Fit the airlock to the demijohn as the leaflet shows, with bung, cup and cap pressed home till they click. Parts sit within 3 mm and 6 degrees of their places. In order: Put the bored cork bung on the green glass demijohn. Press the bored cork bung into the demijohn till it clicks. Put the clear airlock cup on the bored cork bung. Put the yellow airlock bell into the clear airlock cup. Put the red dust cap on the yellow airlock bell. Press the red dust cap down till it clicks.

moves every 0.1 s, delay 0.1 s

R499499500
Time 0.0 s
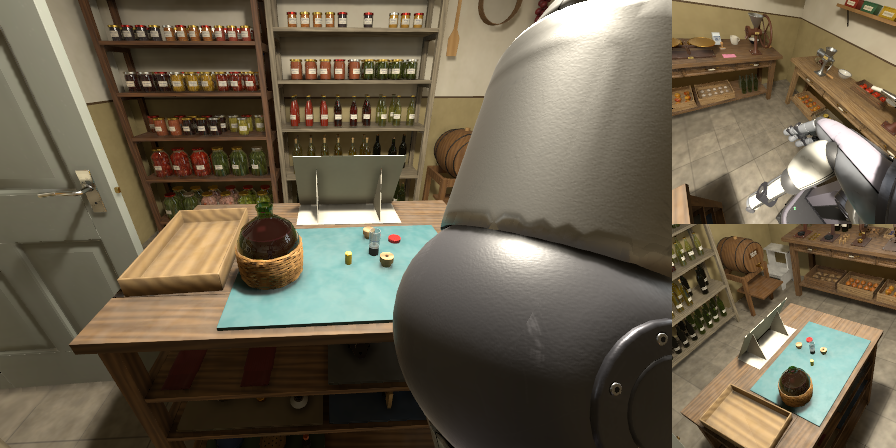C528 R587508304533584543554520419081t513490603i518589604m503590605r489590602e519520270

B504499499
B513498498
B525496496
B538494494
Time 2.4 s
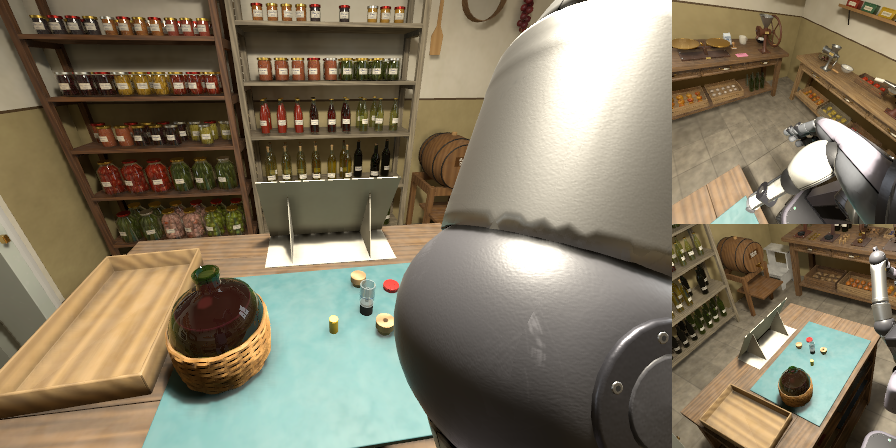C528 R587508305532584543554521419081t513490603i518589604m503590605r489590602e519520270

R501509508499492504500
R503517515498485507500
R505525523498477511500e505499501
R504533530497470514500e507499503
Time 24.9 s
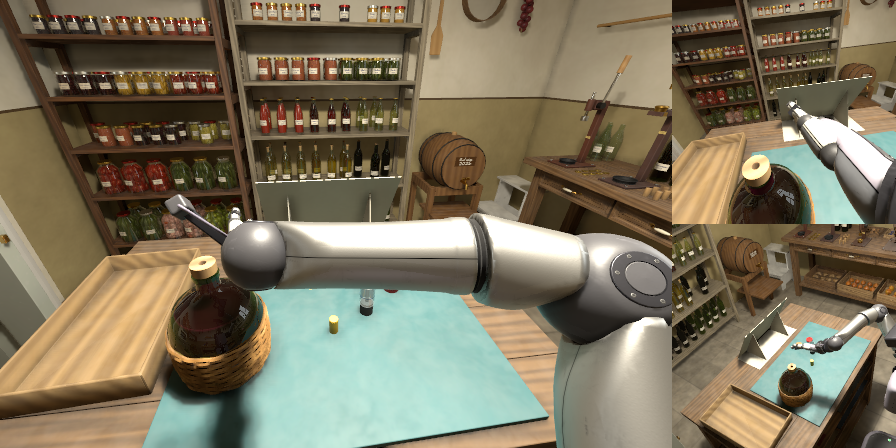C528 R456562345423558528534500594021t550585564i520615588m504622592r486617587e555537294

Rt474464496i500453501m502448461r505439460
Rt480475495i501476496m501482471r503475461
Rt489485496i500491498r501496481
Rt495494498i500496499m500499495r500500493
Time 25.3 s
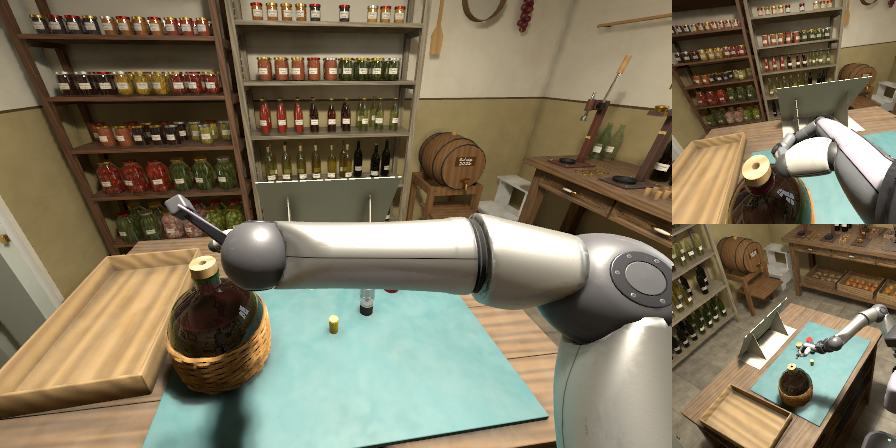C528 R456562345423558528534500594000t524544570i515544606m505537568r491534563e555537294

R498499500t497497498i500496499m500500496
R491500502i500498500e492503505
R483502505
R478506507
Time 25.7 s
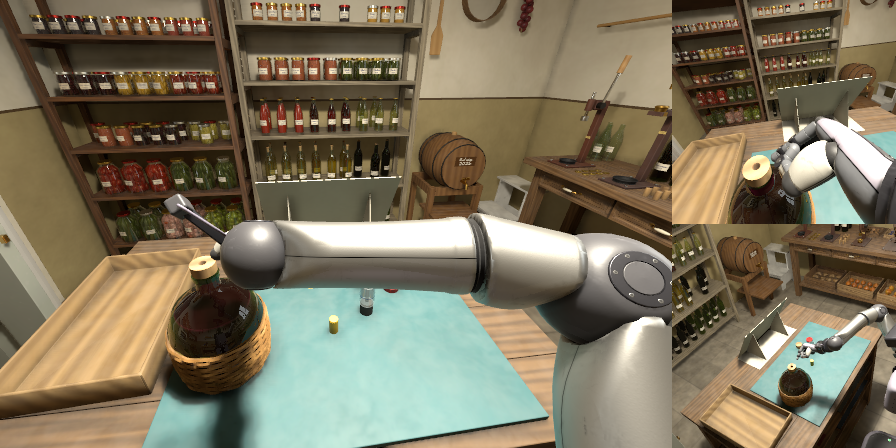C528 R455562345423558528534500594000t519538568i514540605m505536563r491534556e554538295

R478508507
R482511505
R488513503
R493514501
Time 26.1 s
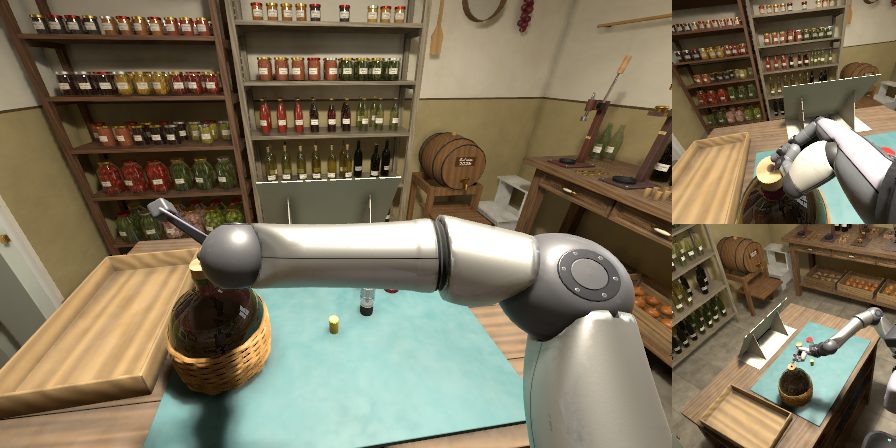C528 R449565347423558528534500594000t518537567i515539604m505536562r491534556e548539297

R496514500
R498513500
R498512500
R498512501
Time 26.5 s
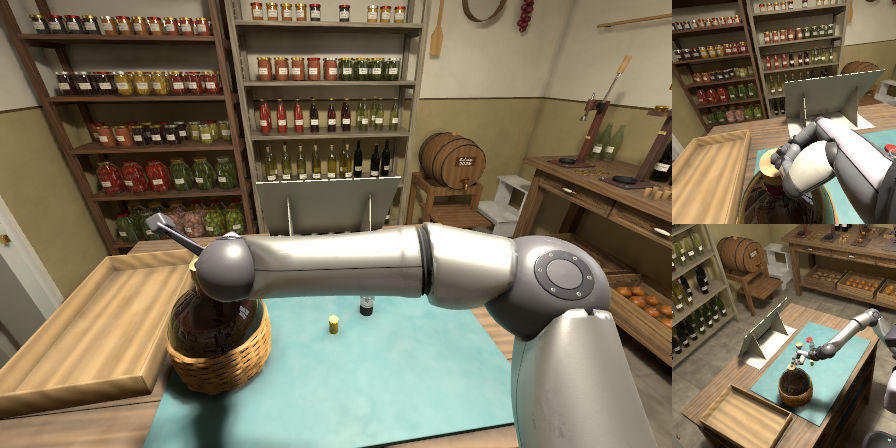C528 R447569348423558528534500594000t518537567i515539604m505536562r491534556e546541298

R498514501
R497517502
R496520503i499502501
R496520503
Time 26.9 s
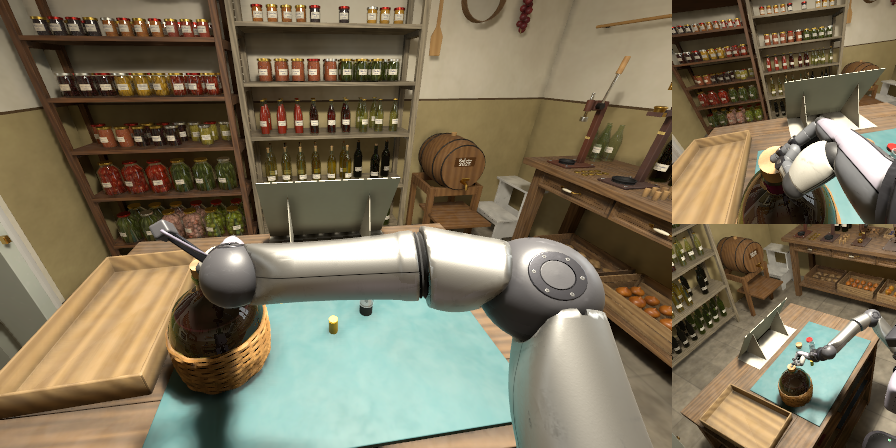C528 R446570349423556529534499594000t518537567i515537604m505536562r491534556e545541300

R496518502
R496512500i499506502
R497506498
R497499497i498508503
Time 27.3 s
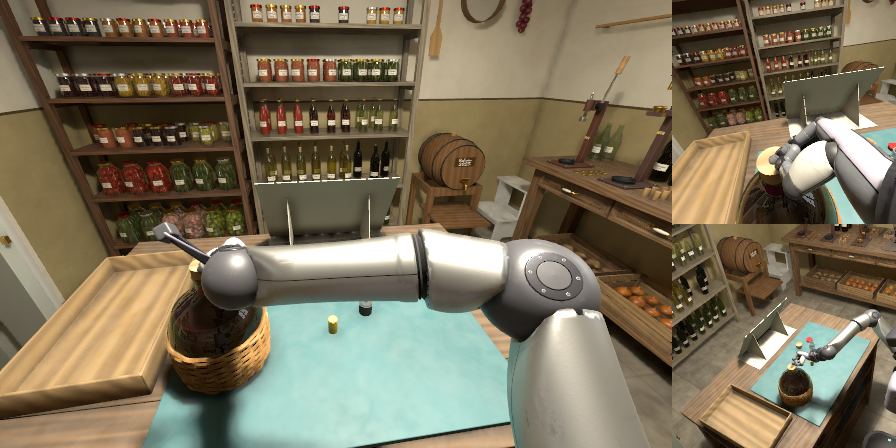C528 R446571350422556529535499594000t518537567i516534602m505536562r491534556e545542300

R499492497i498509503
R503485496
R509479496
R517478493
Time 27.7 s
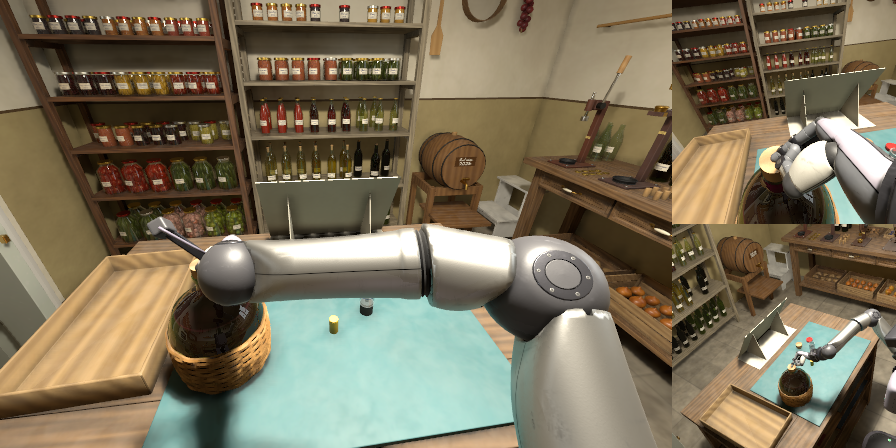C528 R447569348423558528534500594000t518537567i514540604m505536562r491534556e546540298

R521481491i500498500
R520487492i500497499
R516492494i501496499
R510496496i500499500
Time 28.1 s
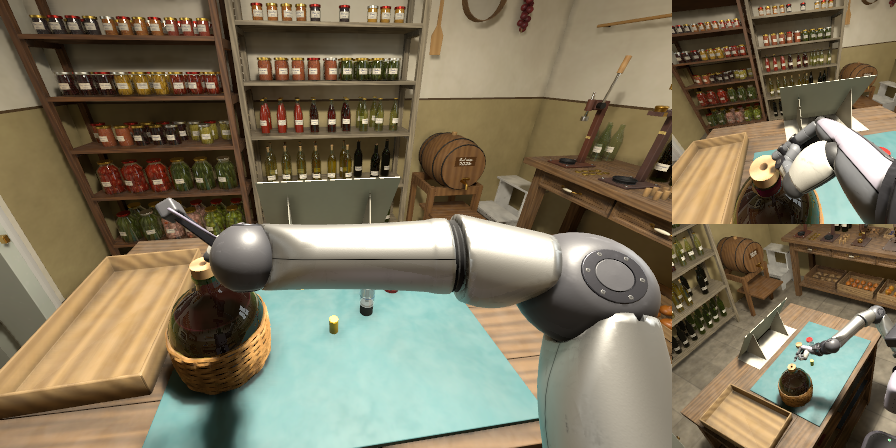C528 R453563346423558528534500594000t518537567i514542605m505536562r491534556e552538295

Ri500499500
hold
hold
hold
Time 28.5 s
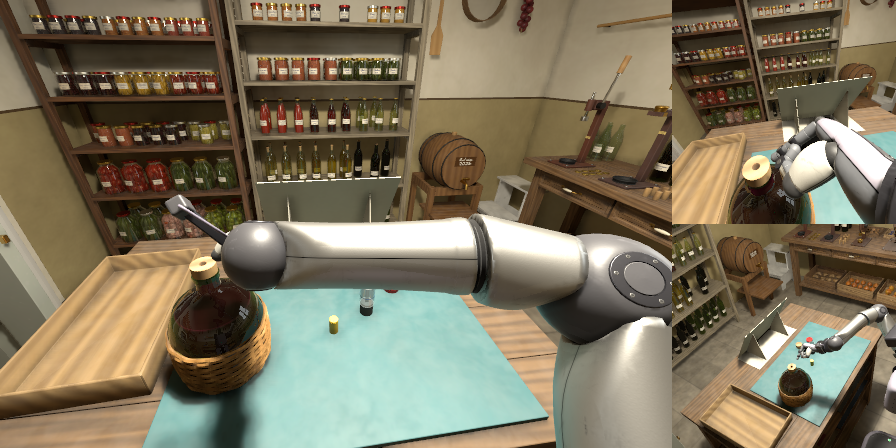C528 R456562345423558528534500594000t518537567i514540605m505536562r491534556e555538294

R491501502
R483502505
R477506507
R477509507
R482512505
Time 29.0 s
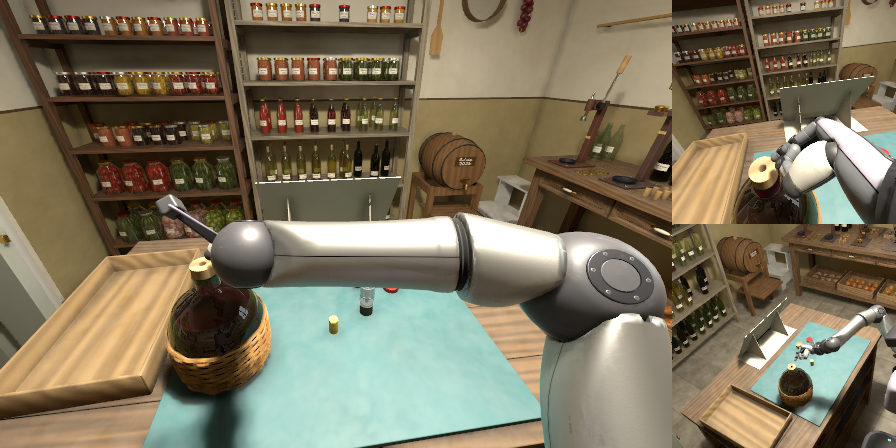C528 R452563346423558528534500594000t518537567i514540604m505536562r491534556e551538295

R488514503
R493514501
R496514500
R498514500
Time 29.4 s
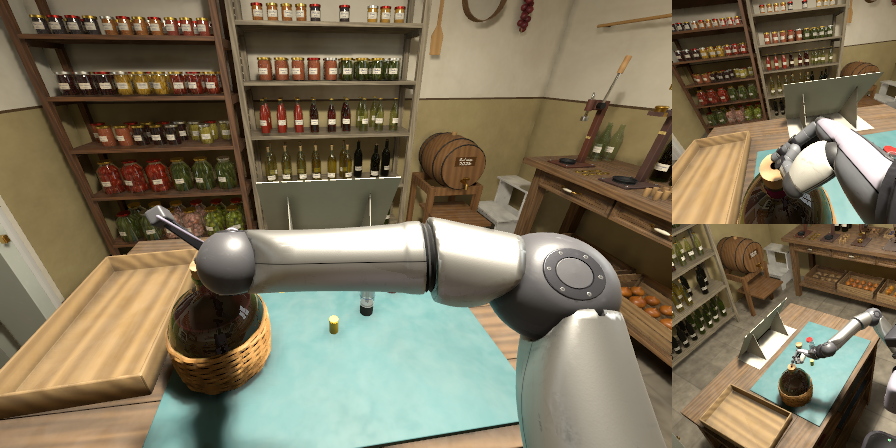C528 R447567348423558528534500594000t518537567i514540604m505536562r491534556e546539297

R498514501e499508505
R498513501i500501500e498508505
R497516502
R497520503i499502501
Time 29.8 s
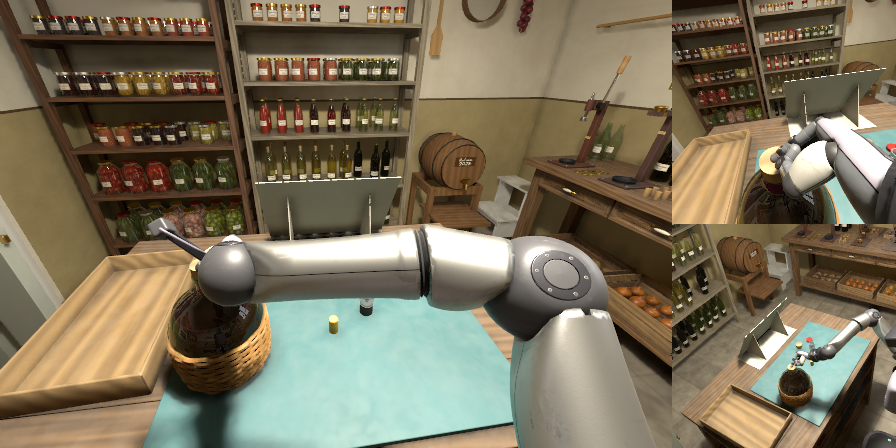C528 R446570349423557528534500594000t518537567i515538604m505536562r491534556e545541299

R496523503i499505502
R495524503
R495521502i499506502
R495515501
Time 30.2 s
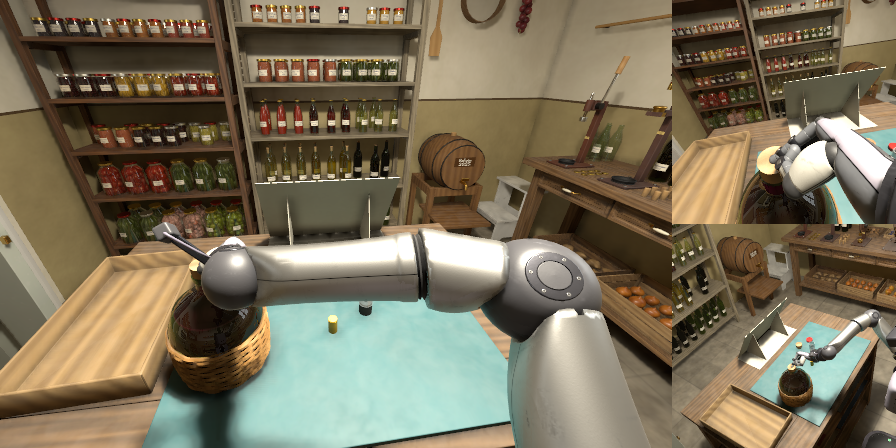C528 R446571350422555529534499594000t518537567i516534602m505536562r491534556e545542300

R496508500i498507503
R497500499i498508503
R499493498
R503485496i497510503
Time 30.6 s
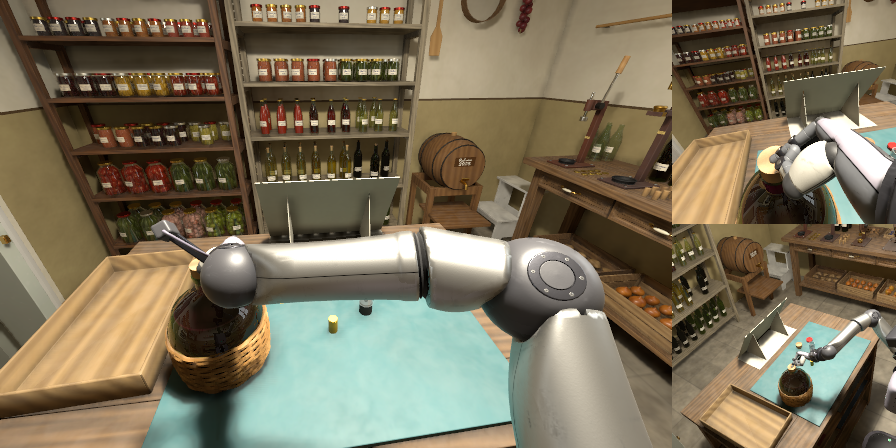C528 R446570349422556528534500594000t518537567i515536603m505536562r491534556e545541299

R508479496i497510503
R517477493i498508502
R522481491i500499500
R521487491i501495499
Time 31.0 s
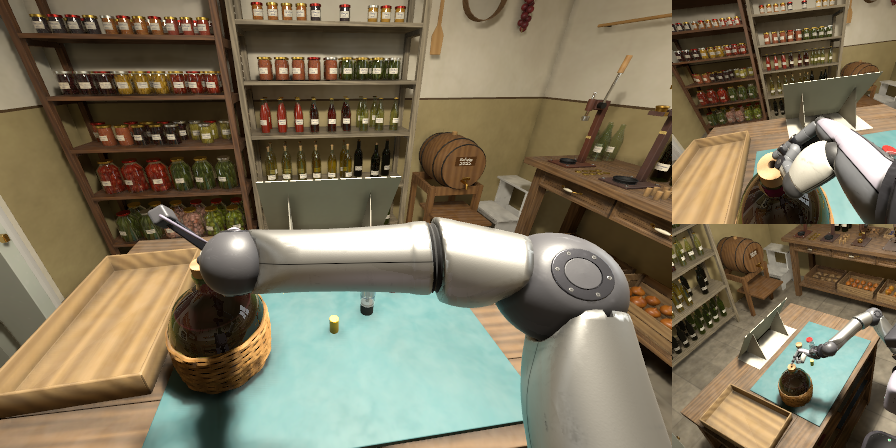C528 R449565347423558528534500594000t518537567i514546606m505536562r491534556e548539296

R516492493
R509496496
hold
R501499499i500499500
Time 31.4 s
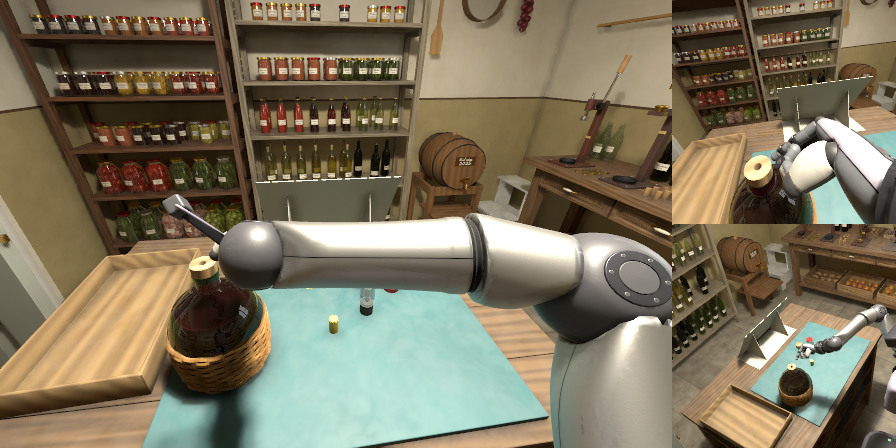C528 R455562345423558528534500594000t518537567i514541605m505536562r491534556e554537294

hold
hold
Rt500500502i500502501
Rt499498515i498513503
Rt497484532i497531503
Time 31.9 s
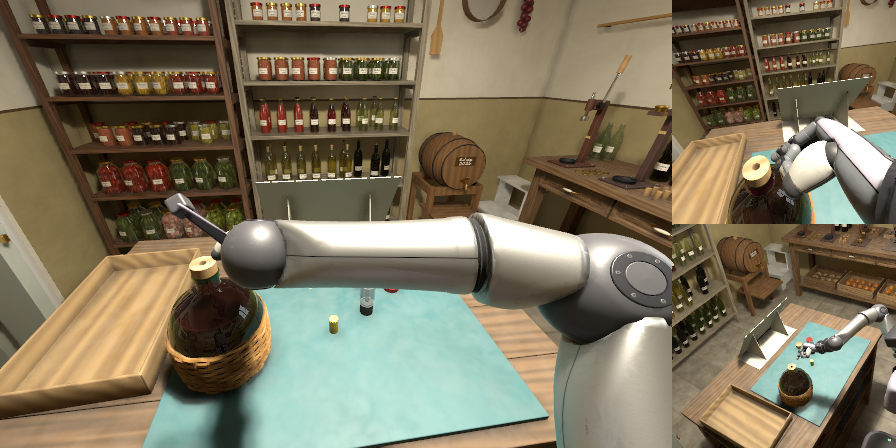C528 R456562345423558528534500594000t518537568i515540605m505536562r491534556e555537294

Rt496464534i498539500
Rt496456520i499535496
Rt498470506i501521496
Rt499484499
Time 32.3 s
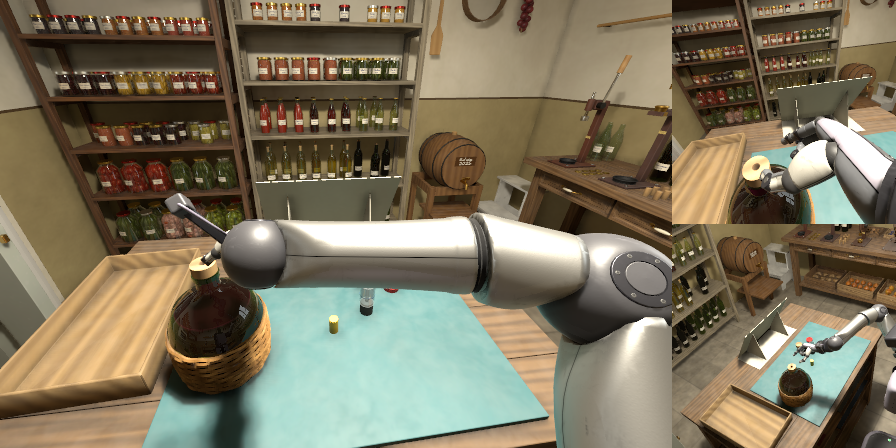C528 R456562345423558528534500594028t514515603i512574607m505536562r491534556e555537294

Rt500494499
Rt500496499
hold
R505497498
R516492496
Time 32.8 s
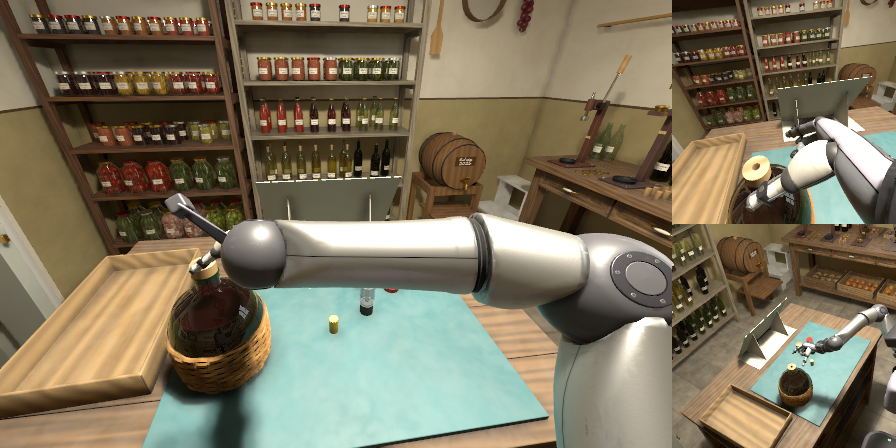C528 R456562345423558528534500594059t513490604i513589604m505536562r491534556e555537294

R531492496500502500500
R547500498500504500500
R557511502500506499500e547515490
R561520505500508499500
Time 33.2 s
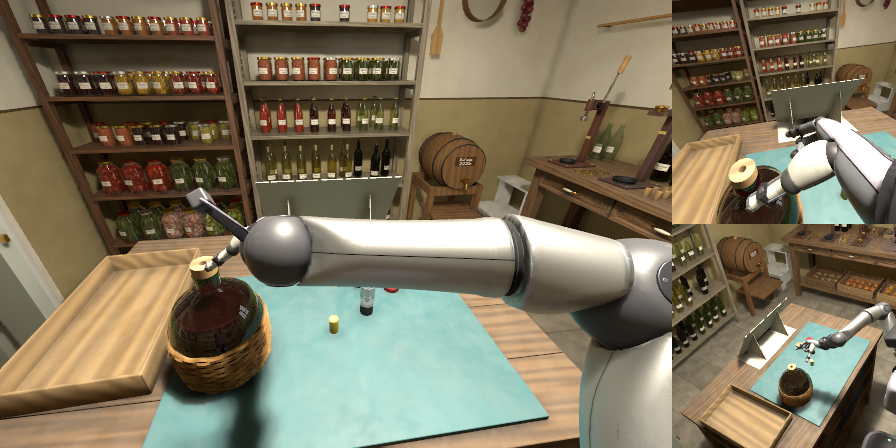C528 R464560344424558529536500593060t513490603i513589604m505536562r491534556e562538292

R560527506500509499500t500508501i500492501
R559531508500509499500t500511501i500488501
R557534509499509500500t500513501i500488501
R556536511499509500500t500503501i500497501
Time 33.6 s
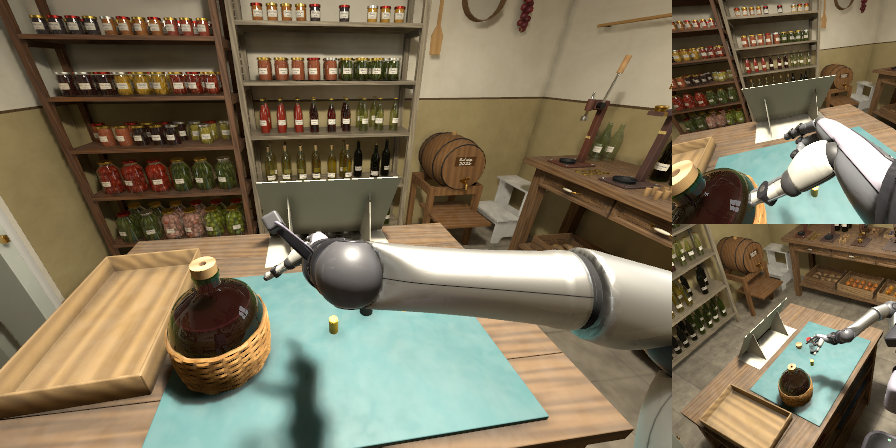C528 R485568347427558537545499590050t513496604i513581605m505536562r491534556e578545288

R554539512499509500500t500508501i500492501m500500499r500500498
R552541514500509499500t500503500i500497500m501500500r501500500
R550542516500510499500t500500499i500499499
R548544518500510499500t500499499i500500499r500500501
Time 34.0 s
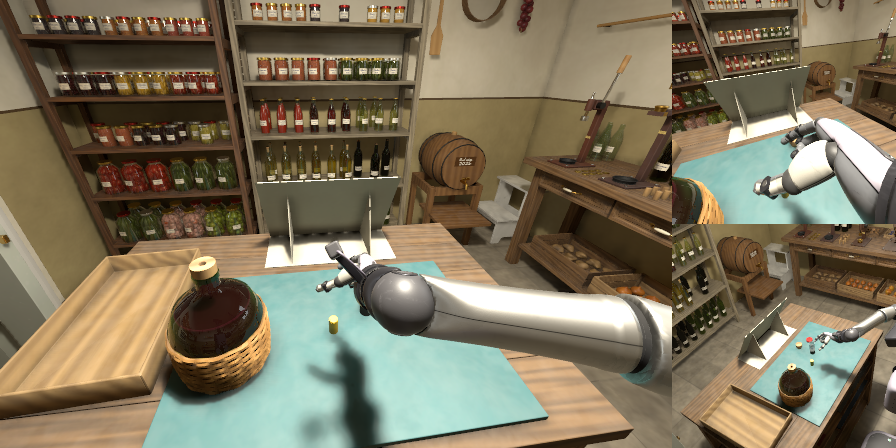C528 R501579350431558542552500585038t513504606i513573606m505537562r491534555e590555283

R546545520499510499500t500501499
R543547523500509499500t500502500i500497500
R539547526500509499500t500508500i500491500m499500499r500500498
R533547528500509500500t500501500i499500500m499500500r500500499e501518504
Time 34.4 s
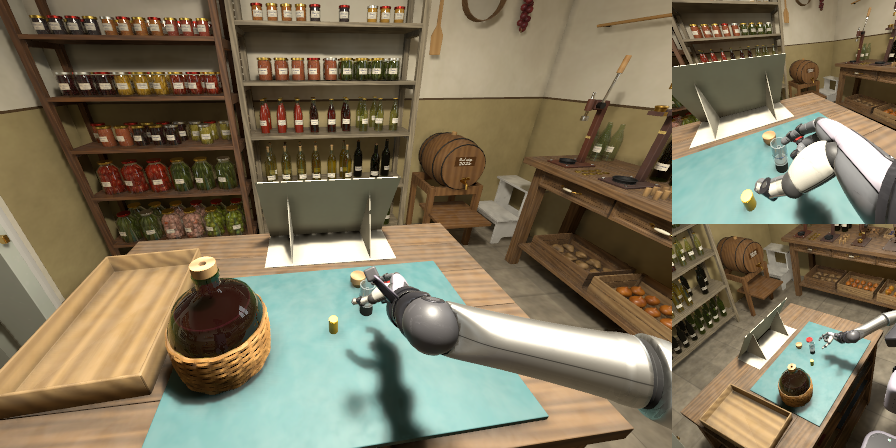C528 R517594357436559550561500579037t513505604i513572605m506536562r492534556e596565279

R524542528500508500500i500503500r500500501e497514509
R515534526t500498500i500505500r500500501
R507522519
R502512511
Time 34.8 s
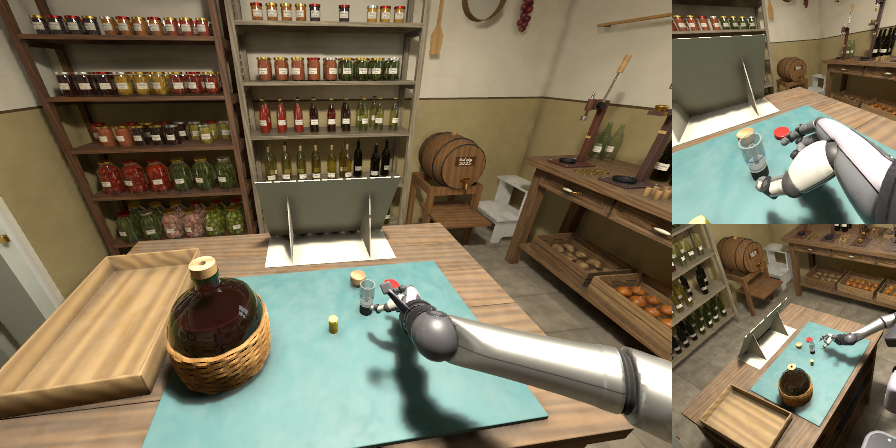C528 R529610367441559556569500573035t513507604i513572605m505536562r492534556e596570281

hold
hold
hold
hold
R493503506
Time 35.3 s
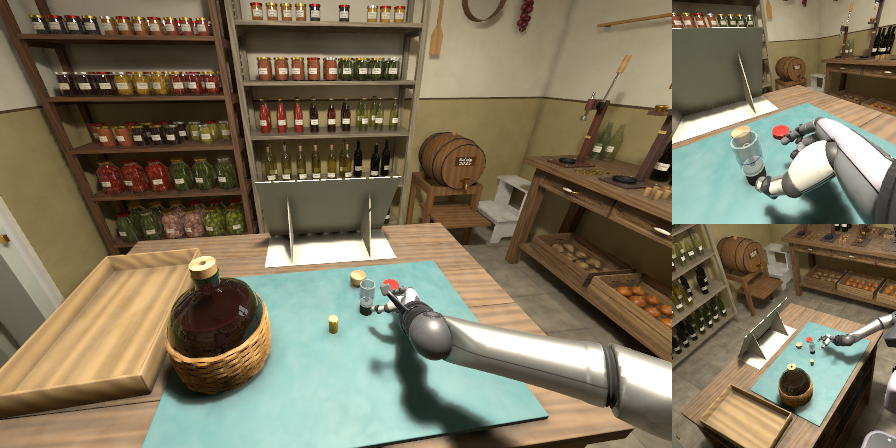C528 R530613370442559556569500572035t513507605i513572605m505536562r492534556e595570283

R486508513
R482511517
R482511517
R485509514
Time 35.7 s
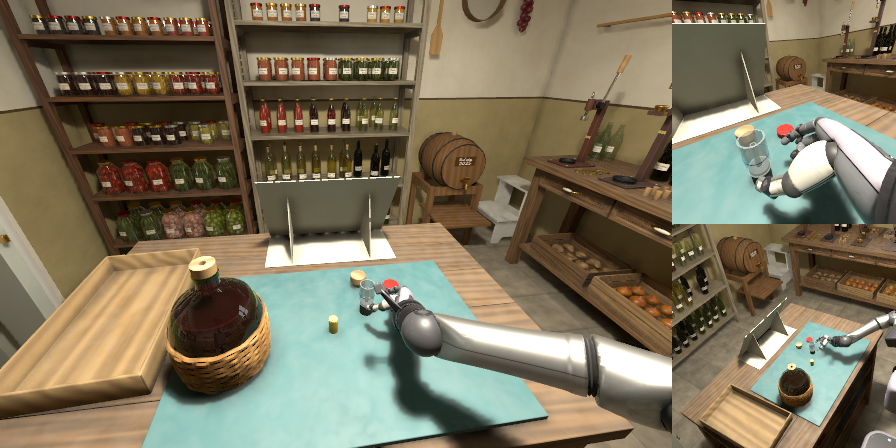C528 R526615374442559556569500572035t513507605i513572605m505536562r492534556e591569287

R487507511
R491505507
hold
hold
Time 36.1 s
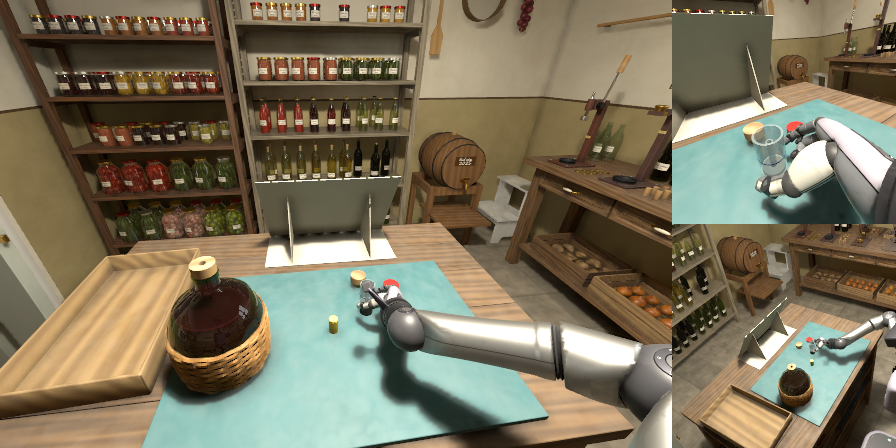C528 R522618378442559556569500572035t513507605i513572605m505536562r492534556e586569292

hold
hold
Rt500505500i500495500
hold
Rt500505500i500495500
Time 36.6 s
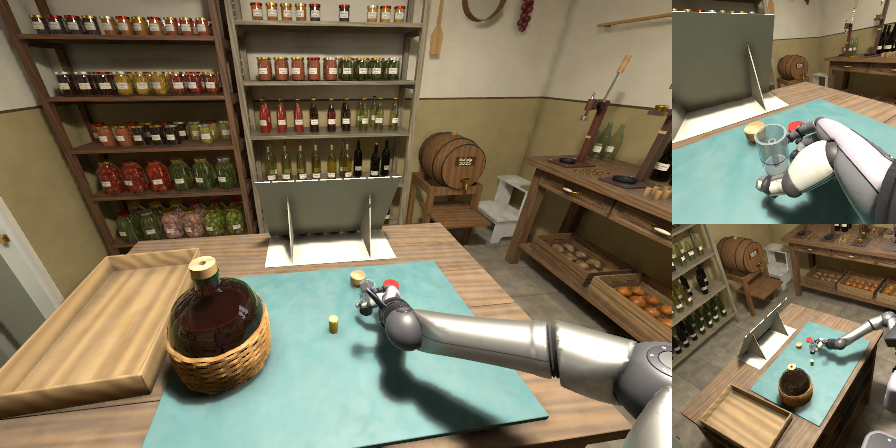C528 R522618378442559556569500572032t513509605i513570605m505536562r492534556e586569293

Rt500504500i500495500
Rt500504500i500495500
Rt500504500i500495500
Rt500504500i500495500
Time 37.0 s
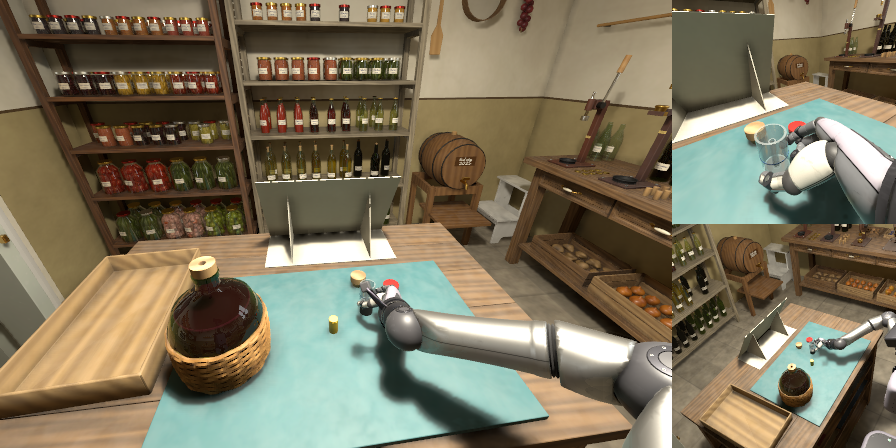C528 R522618378442559556569500572024t513514605i513564605m505536562r492534556e586569293

Rt500504500i500495500
Rt500504500i500497500
Rt500504499i500495499
Rt500509498i501490498m500500498r500500498
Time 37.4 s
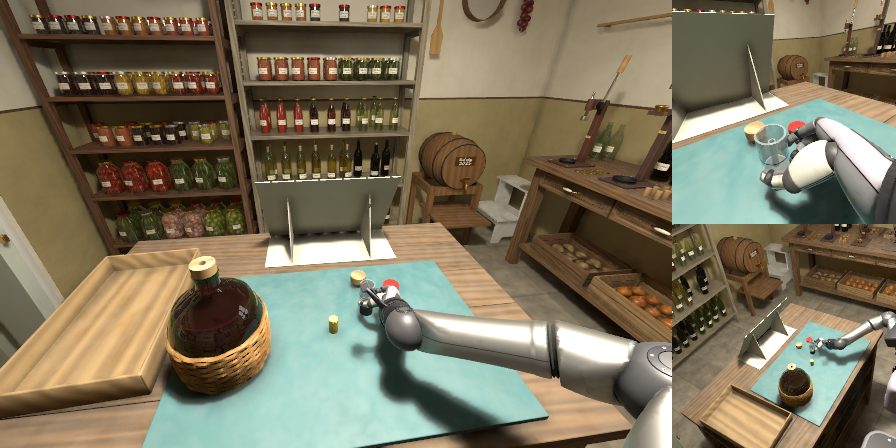C528 R522618378442559556569500572020t513516605i513561606m505536562r492534556e586569293

Rt501514497i502485496m501500497
R499494500r500500497
R500485500t501515497i501485496m500500497
R496471499r500500498
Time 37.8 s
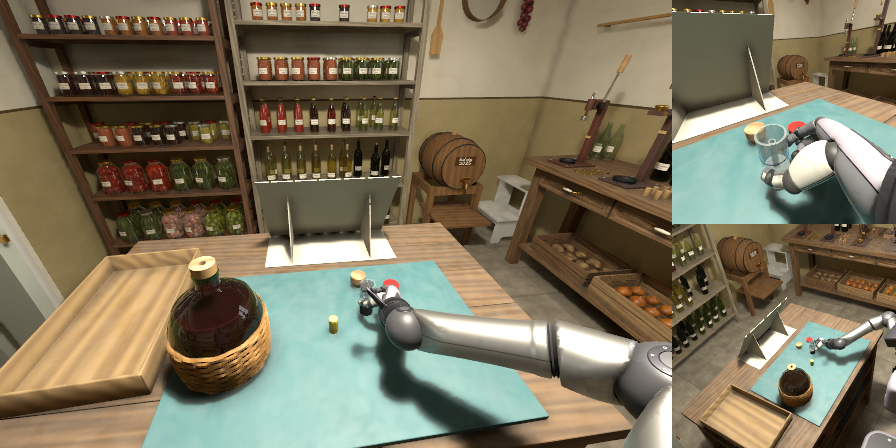C528 R522618378442559556569500572018t513517604i513559605m506536560r492534553e586569292

R491459496m500500497r500500498
R481451493500498500500
R470447489500495500500m500500497r500500498e493479499
R462447485500492500500
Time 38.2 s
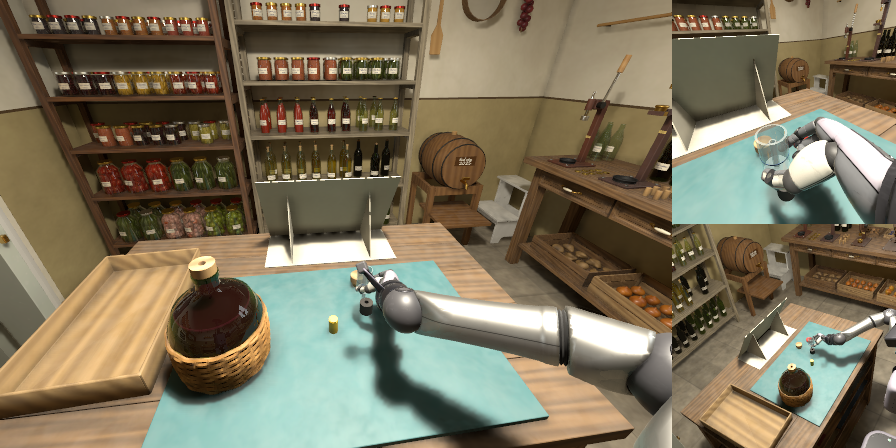C528 R518605377441559556569500573018t512517604i512559605m506536556r492534551e586564291

R457448483500491499500m500500498r500500498
R455450481500491499500
R453451479500491500500
R452453478500491500500m500501499r500501499
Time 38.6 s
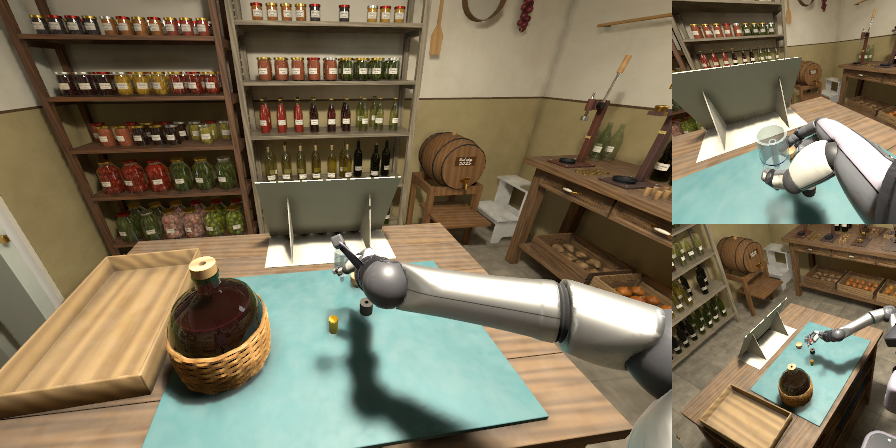C528 R504588372437559550561500579018t512517604i512559605m505537554r492534549e582556292

R452454476500491500500
R451456475500491500500
R450458474500490500500e475479502
R448460473500490500500r500501499e473480503
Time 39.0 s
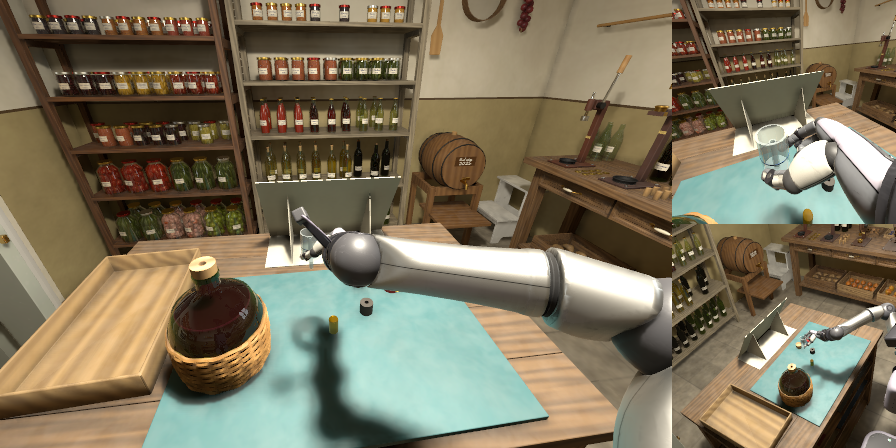C528 R489573364432559543553500585019t512517604i512559605m505537553r492535548e574547292

R447463473500490500500e470481503
R445466473500491500500
R442471473500491500500
R440477475500491501500
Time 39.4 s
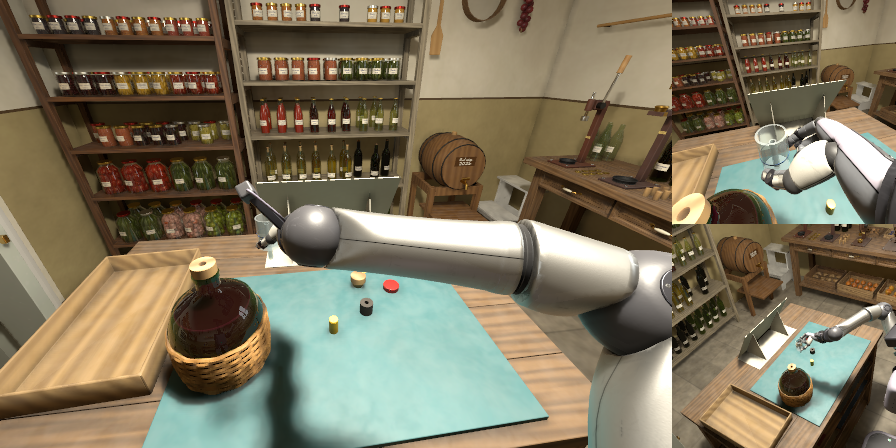C528 R471561355428559535544500590019t512517604i512559605m505537553r492536547e565541293

R439484479500491501500
R446491485500493501500
R456498492
R470501496501498500500
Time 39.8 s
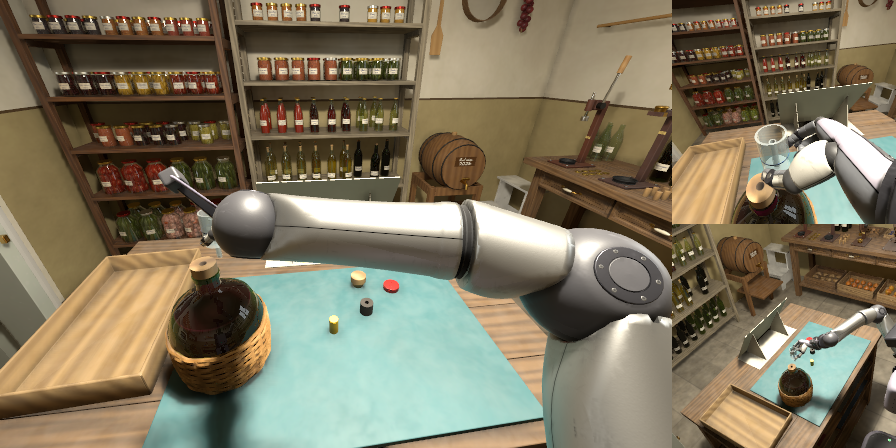C528 R452557349424559528535501594019t512517604i512559605m505537553r492536547e551536294

R483502498
hold
hold
hold
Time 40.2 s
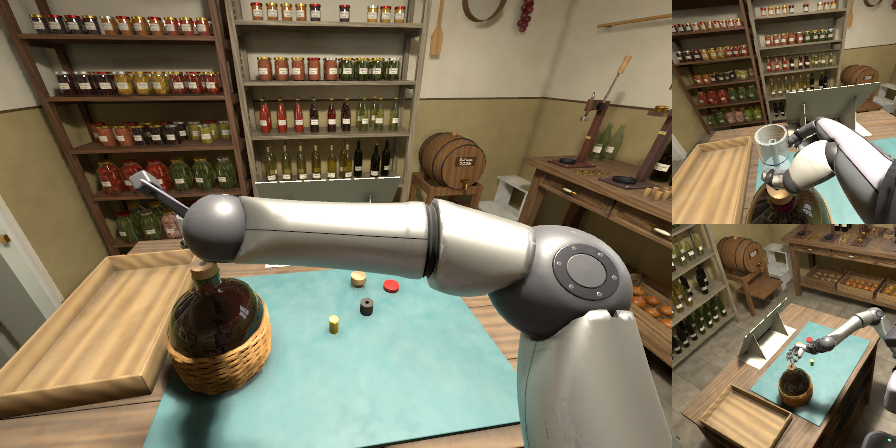C528 R446557348424559528534500594019t512517604i512559605m505537553r492536547e544536295

R500505500
R501510500
R501516500
R501518500
R500519499
